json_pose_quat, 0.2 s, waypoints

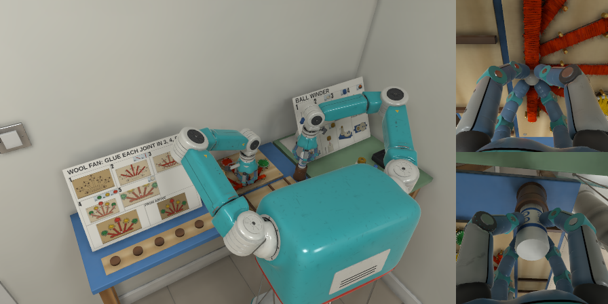R 400 -172 909, -1 0 -100, -82 57 0, 26, tips 0 -20 122, 20 0 123, 0 20 123, -20 0 123. L 438 70 838, 0 -1 -100, 63 78 -1, 13, tips 0 13 123, 13 0 123, 0 -14 123, -13 0 123. Base. Camera -418 555 1834, 69 -32 -65, -41 -91 2
{"right": {"position": [0.400, -0.172, 0.909], "rotation": [0.002, 0.466, -0.885, -0.001], "gripper": 0.026, "thumb": [0.000, -0.020, 0.122], "index": [0.020, 0.000, 0.123], "middle": [0.000, 0.020, 0.123], "ring": [-0.020, 0.000, 0.123]}, "left": {"position": [0.438, 0.070, 0.838], "rotation": [0.001, 0.333, 0.943, -0.004], "gripper": 0.013, "thumb": [0.000, 0.013, 0.123], "index": [0.013, 0.000, 0.123], "middle": [0.000, -0.014, 0.123], "ring": [-0.013, 0.000, 0.123]}, "base": [0.000, 0.000, 0.000]}

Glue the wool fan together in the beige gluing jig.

{"right": {"position": [0.400, -0.173, 0.909], "gripper": 0.013, "thumb": [0.000, -0.021, 0.122], "index": [0.021, 0.000, 0.123], "middle": [0.000, 0.021, 0.123], "ring": [-0.021, 0.000, 0.123]}, "left": {"position": [0.438, 0.070, 0.837], "thumb": [0.000, 0.014, 0.123], "index": [0.014, 0.000, 0.123], "middle": [0.000, -0.015, 0.123], "ring": [-0.014, 0.000, 0.123]}}
